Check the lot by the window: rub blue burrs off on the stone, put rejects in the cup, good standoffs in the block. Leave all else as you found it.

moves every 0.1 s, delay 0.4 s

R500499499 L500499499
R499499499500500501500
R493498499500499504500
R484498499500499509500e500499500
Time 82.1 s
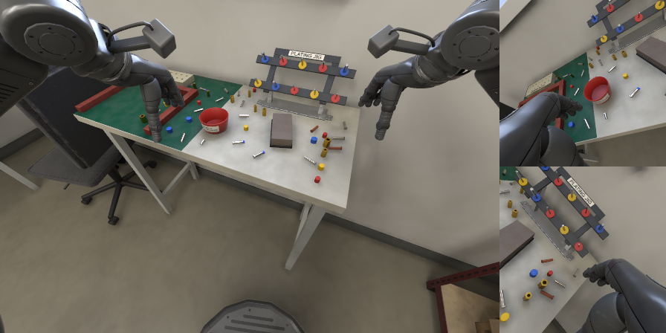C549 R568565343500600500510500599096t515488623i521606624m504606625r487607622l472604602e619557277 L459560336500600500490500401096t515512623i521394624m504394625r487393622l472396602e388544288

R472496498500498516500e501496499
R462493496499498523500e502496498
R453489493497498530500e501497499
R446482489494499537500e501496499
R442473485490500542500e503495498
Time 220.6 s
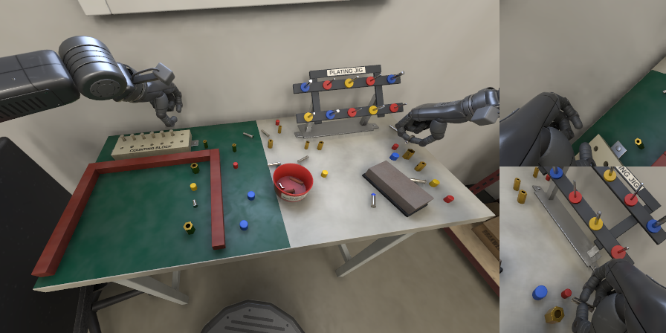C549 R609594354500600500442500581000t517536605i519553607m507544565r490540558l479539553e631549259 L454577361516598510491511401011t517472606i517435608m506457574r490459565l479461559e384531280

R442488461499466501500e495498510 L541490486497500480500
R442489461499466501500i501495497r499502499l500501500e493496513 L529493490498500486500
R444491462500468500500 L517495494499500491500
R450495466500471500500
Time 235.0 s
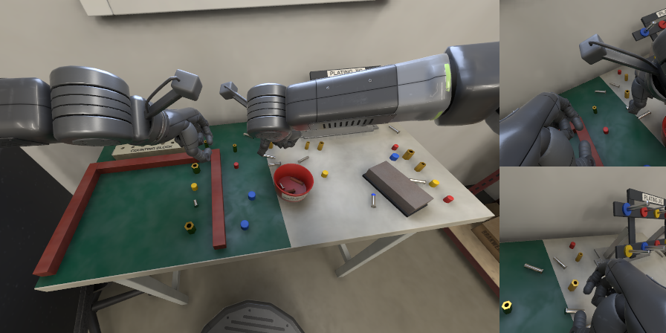C549 R514592347486598511564500577014t517527606i517568608m506543574r490540566l478539559e579522295 L480573326539592503507501400007t518469606i518437608m506456574r490459565l478460559e386527280

hold
hold
hold
hold
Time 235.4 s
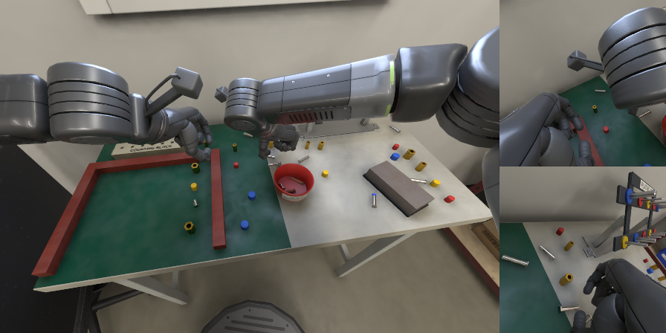C549 R517595346500600500575500566014t517527606i517568608m506543574r490540566l478539559e567525298 L480573325538592503507500400007t518469606i518437608m506456574r490460566l479461560e387526280

L501499499
hold
L502499499
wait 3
R501503498
R501508498500501500500
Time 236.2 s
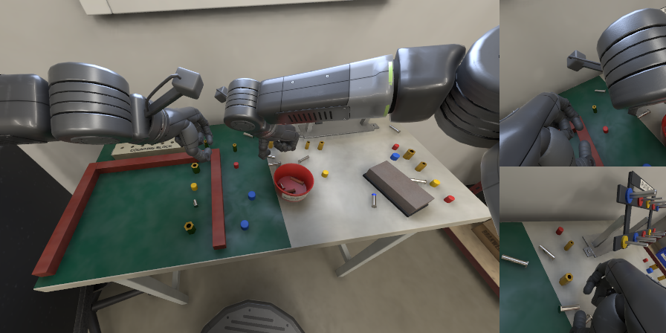C549 R517596346500600500575500566014t517527606i517568608m506543574r490540566l478539559e567525298 L480573326538592503507500400007t518469606i518437608m506456574r490460566l479461560e387526280

R501514498500502500500
R501515499t500502500i500497500
R501512499t501505500i501495500
R501506499i501495500
Ri501495500
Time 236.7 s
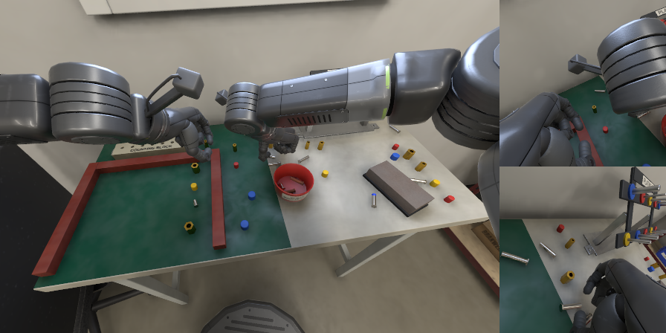C549 R517597346500600500575500566014t517527606i517568608m506543574r490540566l478539559e567526298 L480573326538592503507500400007t518469606i518437608m506456574r490460566l479461560e387526280

R500501498i500495500
Rt500501500i500495500
Rt500502500i500495500
Rt500503500i501495500
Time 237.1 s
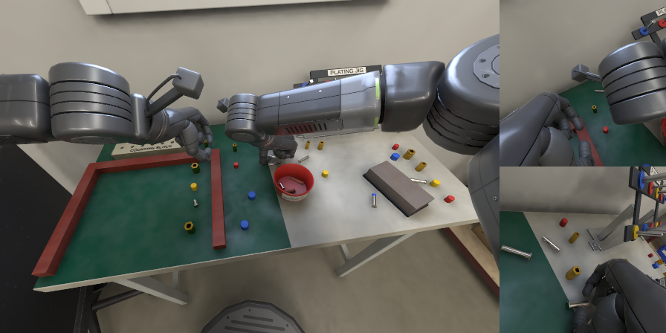C549 R517602346500600500576500565007t518531606i518563608m506543574r490540566l478539559e566529299 L480573326538592503507500400007t518469606i518437608m506456574r490460566l479461560e387526280

Rt500504500i501495500
Rt500504500
Rt500499500i499500500
Rt500501499i500498499m500500499r500500499
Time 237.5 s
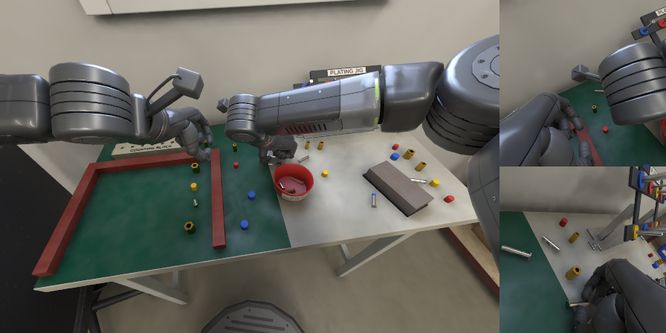C549 R517602346500600500576500565003t518533606i518558607m506543574r490540566l478539559e566529300 L480573326538592503507500400007t518469606i518437608m506456574r490460566l479461560e387526280

Rt500503498i500496498m500500497r500500497l501500497
Rt501504498i501495498
Rt501505498i501495498m500500497r500500497
R501498499m500500497r500500497l501500498
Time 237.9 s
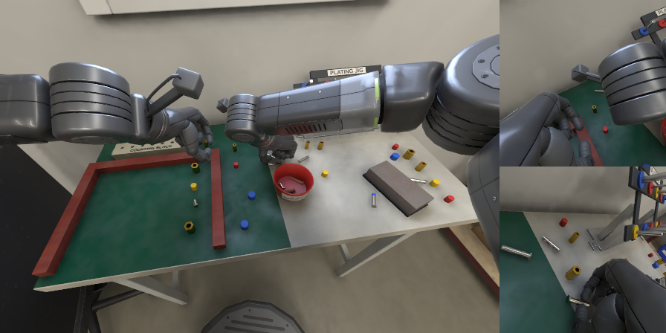C549 R517602346500600500576500565000t518535606i519556607m506543574r490540566l478539559e566529300 L480573326538592503507500400007t518469606i518437608m506456574r490460566l479461560e387526280

R501496499i501495498m500500497l501501498
R500491499502499501500m500500497r500500497l500500498
R498485499504496503500t500505498m500500497l500500498e507490496
R495480500508490508500i501495497m500500497r500501497l500500498e516485493
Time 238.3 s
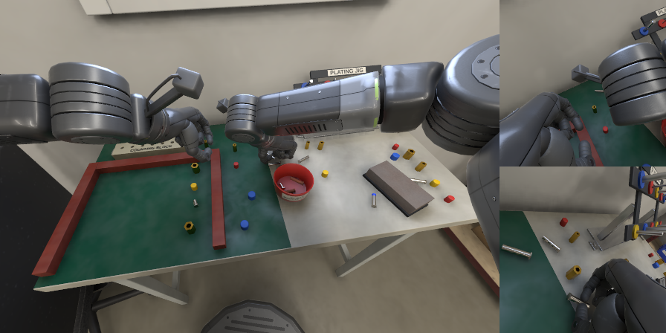C549 R517602346500600500576500565000t518536605i519554607m506543570r490540562l479539556e566529300 L480573326538592503507500400007t518469606i518437608m506456574r490460566l479461560e387526280

R492477501512484513500 L501498499t500503500i500498499
R489475501516479519500m500501497l500501498 L503496505501501497500
R487473502517476523500 L507493514502503494500i500498500
R485472502516474527500r499501499l500501499 L511489526502505489500
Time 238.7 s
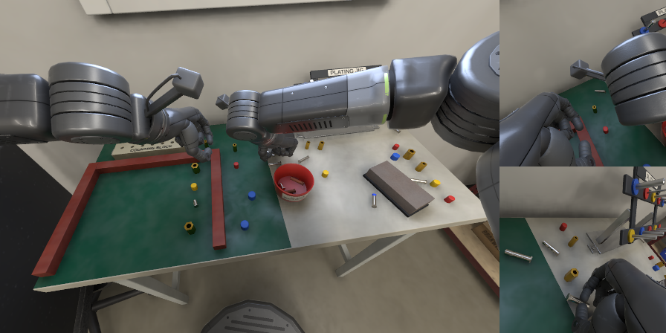C549 R516599346497600504574500568000t518537606i519554607m506544566r490540559l479540554e568527299 L480573326538592503507500400007t518469606i518437608m506456574r490460566l479461560e387526280

R484472502514473528500e553519483 L515485535503506485500
R485475502511475527500e546524484 L518485541503506482500
R487477502508477525500i500494497r500501499l500501499e536524486 L520487540503506482500
R491482502505483520500 L520493531502504486500
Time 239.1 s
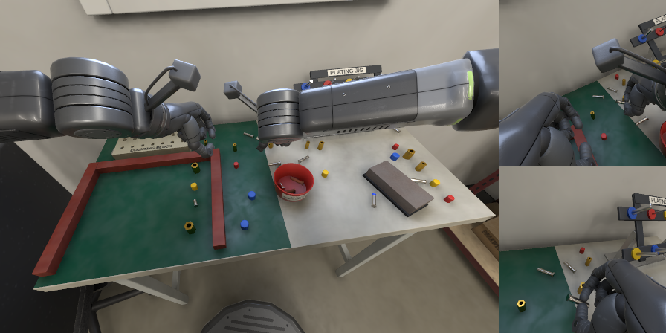C549 R510588348467592519550500587000t518537606i520554607m506545563r490541557l478541551e583523294 L482571330543590503504501400011t518471606i518435608m506456574r490460566l479461560e386527281

R495487501503489514500 L518500519501503490500
R497493500502494508500 L514504508
L508504502
L504502498
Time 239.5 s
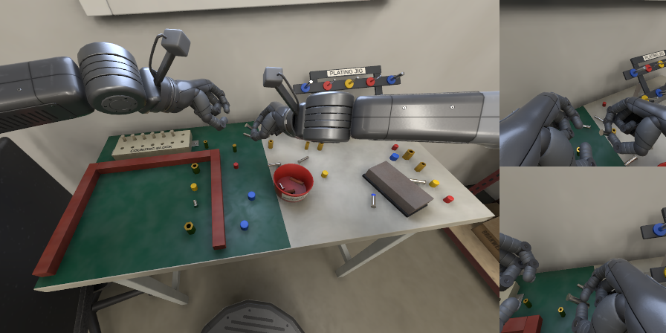C549 R502578348431571512518500598000t518537606i519554608m506545563r490542556l478542551e601532288 L490566346563577501496505400011t518472606i518435608m506456574r490460566l479461560e387532284

hold
hold
hold
hold
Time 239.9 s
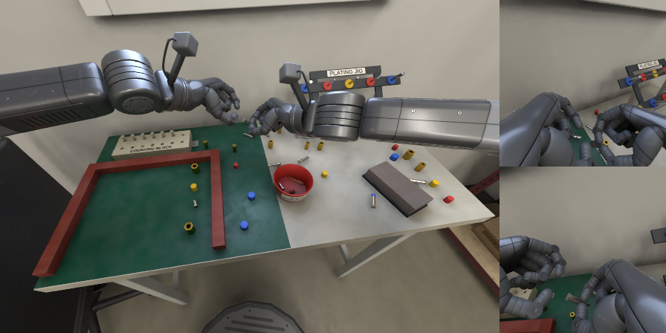C549 R500576348424564508510499599000t518537606i519554608m506544563r490543556l478542550e605536287 L494567350568573500495505400011t518472606i518435608m506456574r490460566l479461560e390534288

L501499499
L502501498502498499500
L504504496504496499500
L506507495505495498500
L509510496505496498500e504508506
L510509497504497498500t500495500i500505500e506505507
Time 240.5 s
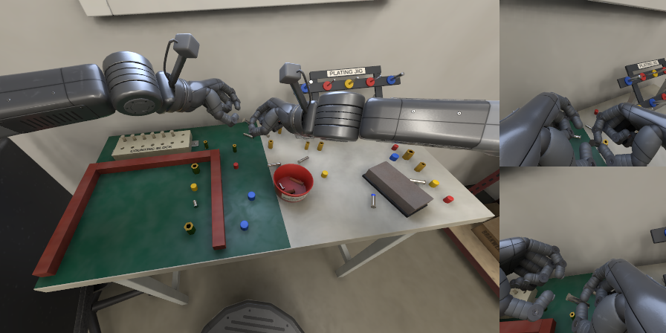C549 R500576349424564508511500599000t518537606i519554608m506544563r490543556l478542550e605536287 L495568349568573500495505400011t518472606i518435608m506456574r490460566l479461560e390534288

L509507498e507503507
L506504499i501505500e505503505
Lt500498500i501505500e503503503
Li501505500
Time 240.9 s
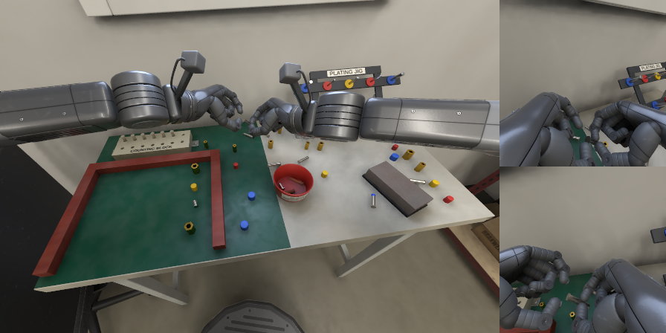C549 R500576349424564508511500599000t518537606i519554608m506544563r490543556l478542550e605536287 L497570349569571509501511401011t518472606i518435608m506456574r490460566l479461560e391537289

Lt500498500i500505500
Lt500501500i500505500
Lt500500499i500501499
Lt501497498i501503497m500500498r500500498l500500498
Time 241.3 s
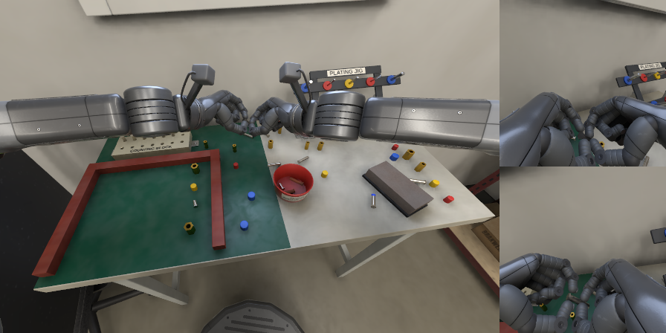C549 R500576349424564508511500599000t518537606i519554608m506544563r490543556l478542550e605536287 L499573349570571511502513401004t518467606i518440608m506456574r490460566l479461560e392538291

Lt501494497i501504496m500500497r500500497
Lm500500497r500500497l501500497
Lt501494498i501505498m500500497r500500497
Lt500495498m500500497r500500497l501499497
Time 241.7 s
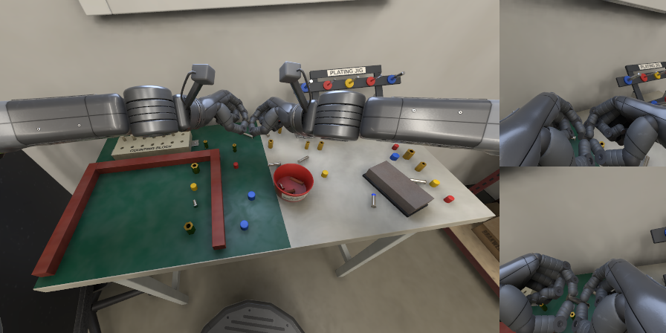C549 R500575348424564508511500599000t518537606i519554608m506544563r490543556l478542550e605536287 L499573349570571511502513401002t517467607i519445609m506456574r490460566l479461560e392538291

Lm500500497r500500497
L501499499t500495498i500505498m500500497r500500497l500500498
L502500499m500500497r500499497l500500498
Rt500504499i502494496r500501500
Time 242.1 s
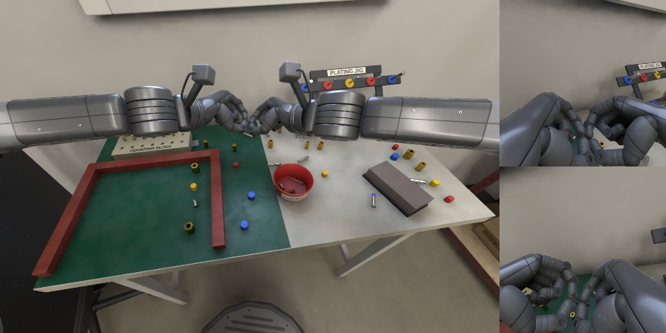C549 R500575348424564508511500599000t518537606i519554608m506544563r490543556l478542550e605536287 L499573349570571511502513401000t518465605i519446607m507456571r490460562l479461556e392538291

Lt501494498m500500497r500499498l500499498
hold
hold
Rt500502499i499497498 Li501506497m500499498r499499499l500499499
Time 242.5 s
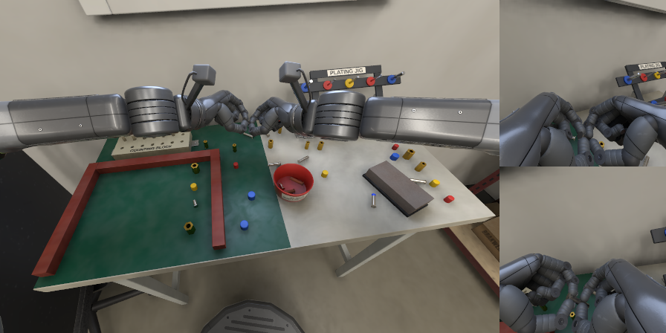C549 R500576348424564508511500599000t518537606i519554608m506544563r490543556l478542550e605536287 L500573349570571511502513401000t517464606i519446608m507456567r490460559l479460553e393538291

Rt501500500i499500500
Rt500499500i500501500
Rt500498500i500502500
Rt500498500i500503500
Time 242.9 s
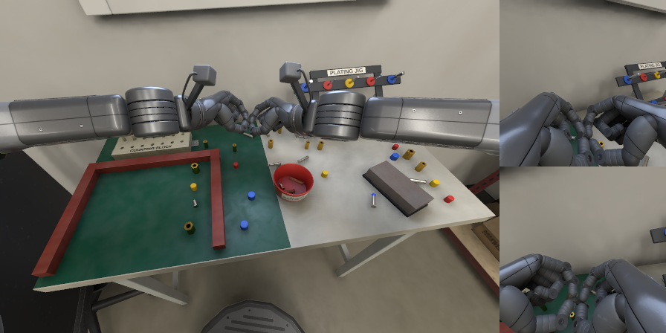C549 R500576349424564509511500599000t518536606i521553608m506544563r490543556l478542550e605536287 L500573349570571511502513401000t517464606i519446608m507456564r490459557l478459552e393538292

Rt500497500i500503500
Rt500495500i499508500m500499504r500498503l500498503
Rt500497500m500500506r500499503l500499503
Ri498505500m500500506r500498506l501498506
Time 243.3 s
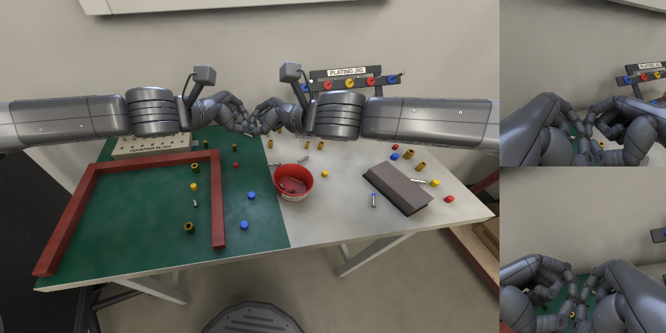C549 R500575348424564508511500599000t518535606i520555608m506544563r490543556l478542550e605536287 L500573349570571511502513401000t517464606i519446608m507455562r490458556l478459551e393538291

Rm500500506r500499504l501499503
Rm500499505
Rm500500504r500500502l500500502
Rm500500502r500500502
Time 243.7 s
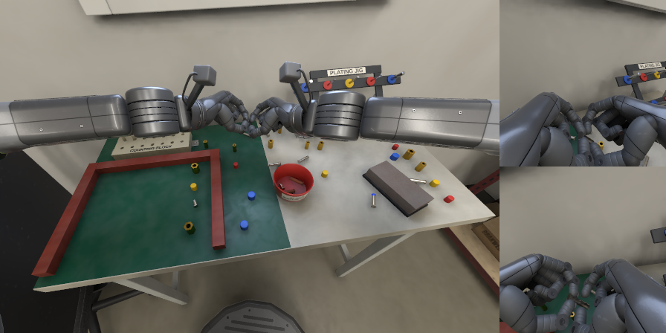C549 R500575348424564508511500599008t518530606i519562608m506544566r490542558l478541553e605536287 L500573349570571511502513401000t517464606i519446608m507455562r490458556l478459551e393538292

Rr500500502
R502500499r500500502l500500502 L499498498
R504502499 L497495498
R506502498l501500501 L495493499
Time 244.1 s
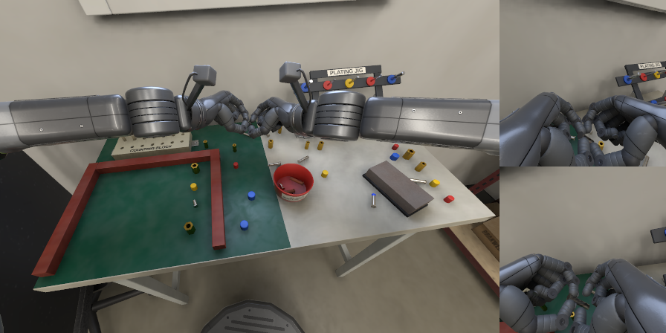C549 R500575348424564508511500599008t518531606i518564608m506543573r490541563l478539557e605536287 L500573349570571511502513401000t517464606i519446608m507455562r490458556l478459551e393538292

R507500498r500499501 L493493500500500501500
R513497495 L487497502500500504500
R521494491500500499500 L476500506500501509500
R533494485500501498500t500498500i500502500e523491477 L463506512500501516500
R543495480499502496500e529487468 L453514517500502523500e492486486
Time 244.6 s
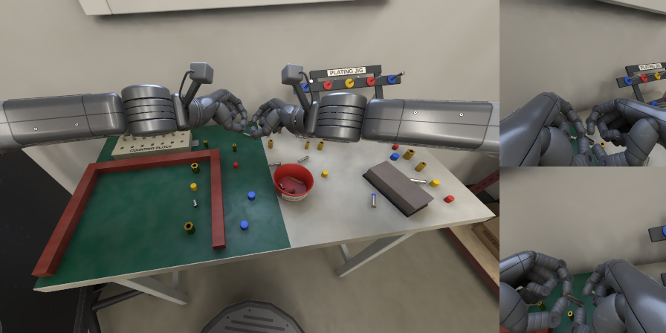C549 R501576348424564508511500599008t518530606i518564608m506543574r490541565l478539559e606537286 L499572348570571511502513401000t517464606i519446608m507455562r490458556l478459551e392538290

R553499477499504493500e533490461 L446520520500502528500
R559504477498505491500e533495457 L443522522500502530500e500492496
R564508477498506489500e532499453 L443523523500501529500e501496499
R564509477497507489500e529502452 L447522521500501527500e503496501
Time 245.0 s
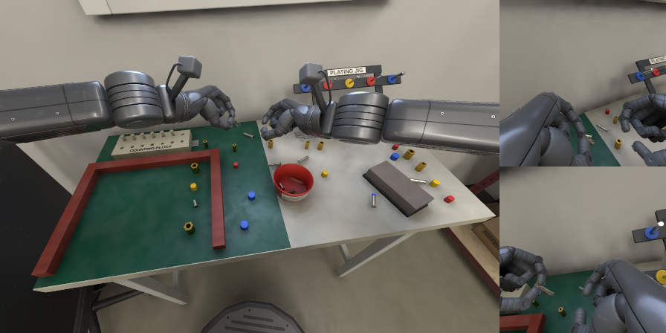C549 R510575345425565509511500599009t518530606i518564608m506543574r490540566l479539559e613535280 L489573351561579510500513401000t517464606i519446608m507455562r490458556l478459551e388535286

R565509477497507488500e526506450 L456518517500501523500
R566510477497507488500e522511450 L469513512500500517500
R565510483496507488500e517513456 L483506507501500510500
R562510491496507488500e512513465 L493502502501500505500
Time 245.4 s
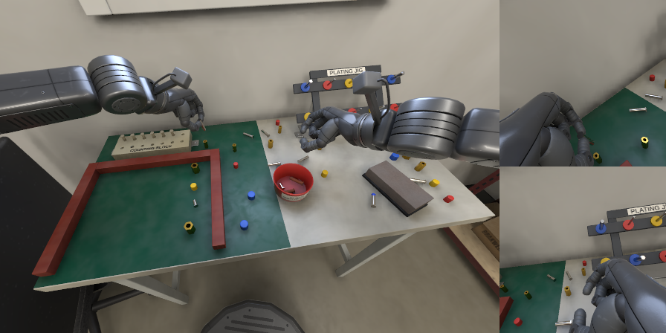C549 R533577337433573513518500598011t518529606i518566608m506543574r490540566l479539559e627533263 L464583360526596508493510401000t517464606i519446608m507455562r490458556l478459551e387532284

R559510506496507488500e506506480
R555510522496507488500
R551509535495507488500 L500499500
R548509543495507489500
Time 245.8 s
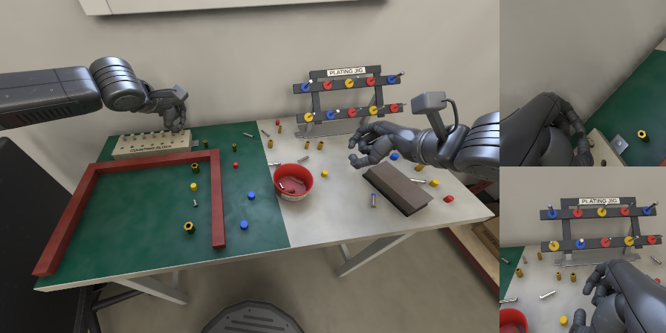C549 R560581329447583516528500596011t518529606i518566608m506543574r490540566l479539559e636537243 L450589366502600508490508401000t517464606i519446608m507455562r490458556l478459551e388531284

R547509547495507489500
R547509548495507489500
R545509547496507489500e481489540
R543509546496507490500
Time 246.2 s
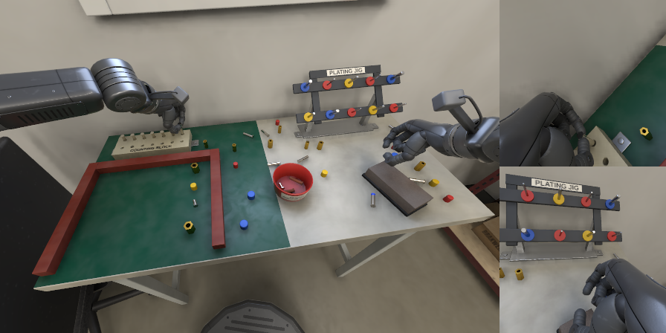C549 R584586337463592515537500593011t518529606i518566608m506543574r490540566l479539559e637537241 L449589366500600508490508401000t517464606i519446608m507455562r490458556l478459551e388530285

R535508545496506491500
R524509540497504494500
R512508532499502496500
R504506521
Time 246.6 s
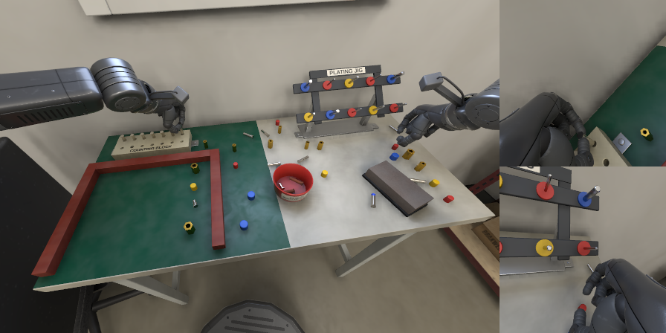C549 R603591356478597510546501589011t518529606i518566608m506543574r490540566l479539559e631534255 L449589366500600508490508401000t517464606i519446608m507455562r490458556l478459551e388530284

R499502512501501499500
hold
R499499501
hold
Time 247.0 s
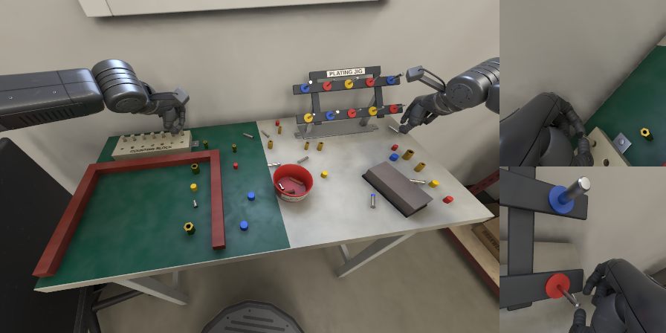C549 R615595372487599506551501586011t518529606i518566608m506543574r490540566l479539559e622535270 L449590366501600508490508401000t517464606i519446608m507455562r490458556l478459551e388531284

hold
hold
hold
hold
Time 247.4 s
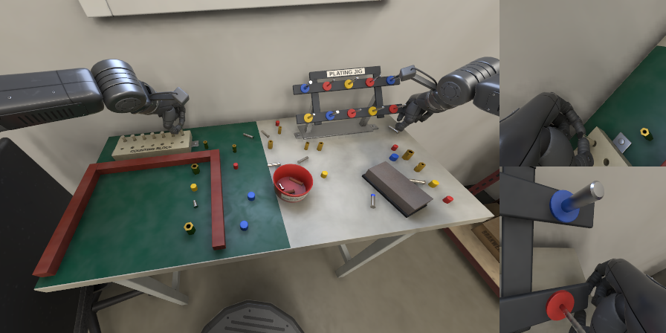C549 R615596376488599507552500586011t518529606i518566608m506543574r490540566l479539559e620536273 L449589366501600508490508401000t517464606i519446608m507455562r490458556l478459551e388531284

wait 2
R499503499 L499499499500500498500
R499508499 L499501499501500496500
R499513499 L498504499501500496500
R500514499t500503500i500497500e498504504 L499506499501500496500
R500512499t500505500i500495500 L499508499
R500507499i500495500 L500509499t501496498i501504498r500499500
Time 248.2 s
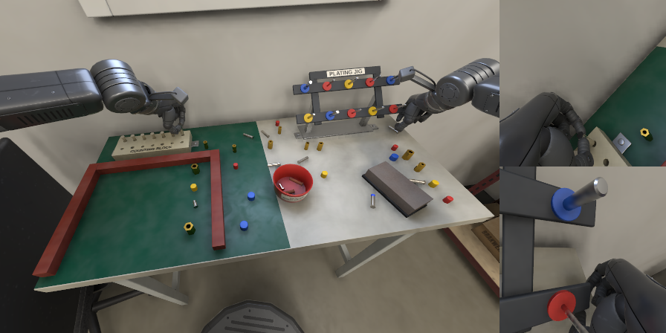C549 R615597376488599507552500586011t518529606i518566608m506543574r490540566l479539559e620536274 L449589366502600508490508401000t517464606i519446608m507455562r490458556l478459551e387531284

Ri500495500 L500508499t500498499i500501499
Ri501495500 L500506499t500501500i500499500r500501500
Rt500501500i501495500 Li500499500r500501500
Rt500502500i501495500 L500500500t500502500i500499500
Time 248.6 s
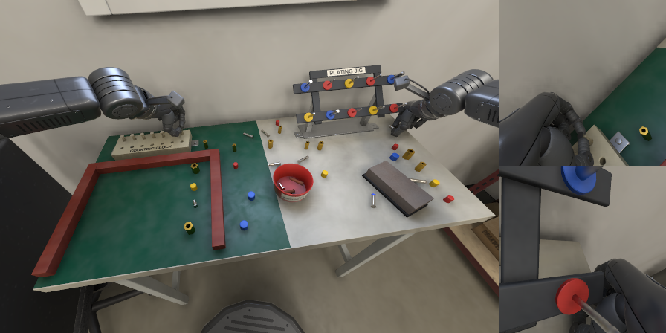C549 R615602376488599507552500586006t518532606i518562608m506543574r490540566l479539559e619537274 L449592366507599509490510401000t517464606i519446608m507455562r490458556l478459551e386533283

Rt500499500i499500500 Lt500503500i500498500
Rt500501499i500499499r500500499 Lt500506500i499493499m500501502r500500501l500501501
Rt500503498i500497498m500500497r500500497l500500497 L500496499t500504500m500501506r500502503l501502503
Rt501504498i501496498 L500492499t500501500i499496500m500500507r500501506l501502505
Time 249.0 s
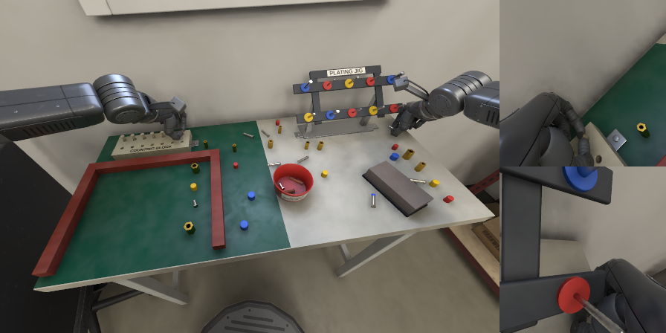C549 R615602376488599507552500586002t518534606i519557608m506543574r490540566l479539559e620538274 L449595366507599509490510401001t517466606i519444608m507455562r490458556l478459551e386534283

Rt500505498i501495498m500500497r500500497 L502485498500500499500t500498500m500500506
Rm500500497r500500497l501501498 L505480497499500498500t500501500i499497500m500500506r500500503
R499497499m500500497r500500497l501501498 L514475494499500494500r500500502l500500502
R500495499t501505499m500500497r500500497l500501498 L525471490498500489500r500500502
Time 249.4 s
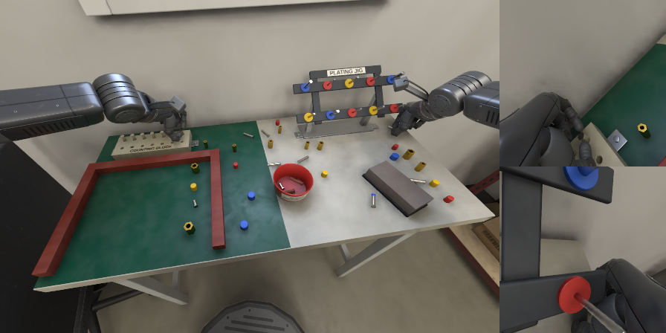C549 R615603376488599507552500586000t518535605i519555607m506543572r490540564l479540557e619538274 L449594366507599509490510401009t517471606i518438607m507456566r490460558l478460553e386534283

R500491496i501496499m500500497r500500497l500500498 L538471484498500482500i500499500r500500502l500500502e501494499
R501488491m500500497l500500498 L549474480497501477500m499500501r500500502e503496502
R502486480500499500500i501495498m500500497r500501498l500501498 L556476477496501475500r500500502l501500502e505500506
R502486471500498500500m500500497l500501498 L557477477496500474500e506502508
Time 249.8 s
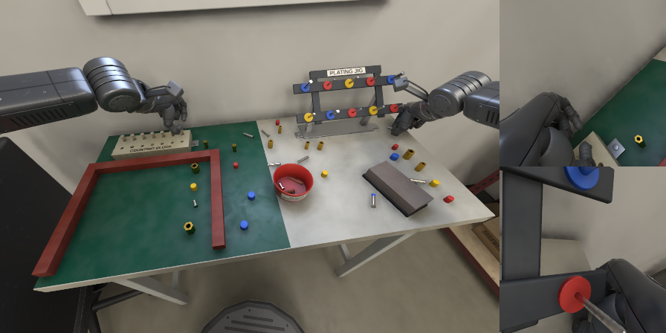C549 R615603376488599507552500586000t517536605i519554606m506544569r490540561l479540555e619538274 L451587365510599508491509401010t517471606i518435608m507456573r490460563l479461556e386532283

R496487464500492499500t501505498i500495497m500501498 L554479478497500475500e506502508
R489487461499484499500r499501499 L547481480497500478500
R478486464499474499500 L535486485497500483500
R469483468499466498500 L523490490498500488500
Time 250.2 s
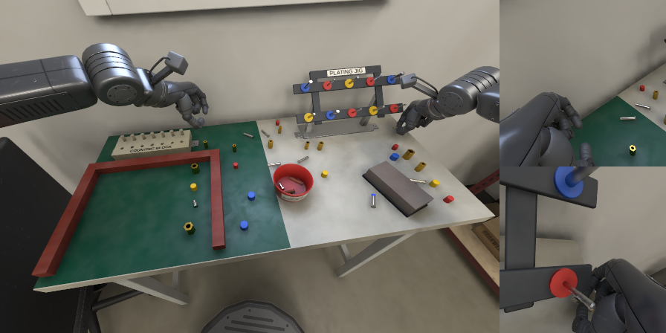C549 R615598371488599507551500586000t518537606i520554608m506544565r490540558l479541552e622536271 L474575357542590504493508401011t517472606i518434608m506456574r490460566l479461559e387531283

R462482472499461498500r500502499 L511495495
R460482473499459498500e505501487
R458483473500458498500e503500492
R458484473501458498500e501500497
